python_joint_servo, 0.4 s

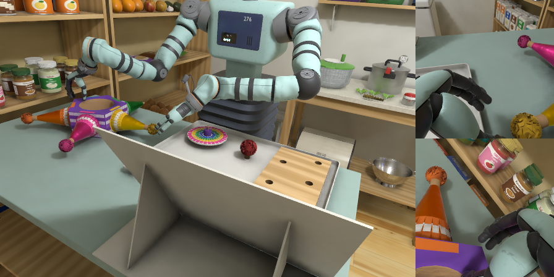R joints 40 12 17 80 13 -129 106, 534 -414 108, 0 0 -100, 15 -99 0, 41, tips 12 13 105, 18 67 106, 3 67 105. L joints 56 31 -70 96 40 -55 128, 491 -53 78, -2 -69 -72, -98 -12 13, 44, tips 11 -11 104, 18 -66 105, 3 -67 106. Torso joints 331. Base. Camera 1159 483 470, -78 -43 -45, -50 86 6
right.servo_j([0.698, 0.205, 0.297, 1.397, 0.233, -2.253, 1.858])
right.gripper.move(0.041)
right.move_thumb(0.012, 0.013, 0.105)
right.move_index(0.018, 0.067, 0.106)
right.move_middle(0.003, 0.067, 0.105)
left.servo_j([0.982, 0.550, -1.225, 1.683, 0.699, -0.956, 2.233])
left.gripper.move(0.044)
left.move_thumb(0.011, -0.011, 0.104)
left.move_index(0.018, -0.066, 0.105)
left.move_middle(0.003, -0.067, 0.106)
torso.move(0.331)
base.move(0.000, 0.000, 0.000)

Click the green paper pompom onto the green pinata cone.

right.servo_j([0.687, 0.282, 0.206, 1.421, 0.357, -2.163, 1.674])
right.gripper.move(0.065)
right.move_thumb(0.012, 0.000, 0.105)
right.move_index(0.018, 0.078, 0.106)
right.move_middle(0.003, 0.078, 0.105)
left.servo_j([1.168, 0.593, -1.336, 1.643, 0.904, -1.068, 2.064])
left.gripper.move(0.059)
left.move_thumb(0.012, -0.003, 0.104)
left.move_index(0.017, -0.075, 0.105)
left.move_middle(0.003, -0.075, 0.105)
